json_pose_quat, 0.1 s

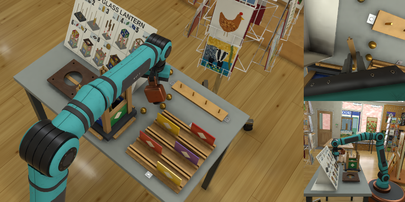R 761 77 50, -6 -3 -100, 47 -88 0, 13. Camera 78 -397 1172, 46 32 -83, 62 -78 4
{"arm": {"position": [0.761, 0.077, 0.050], "rotation": [0.009, 0.970, 0.242, -0.032], "gripper": 0.013}}

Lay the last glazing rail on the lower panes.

{"arm": {"position": [0.759, 0.077, 0.124], "rotation": [0.009, 0.969, 0.244, -0.032], "gripper": 0.000}}
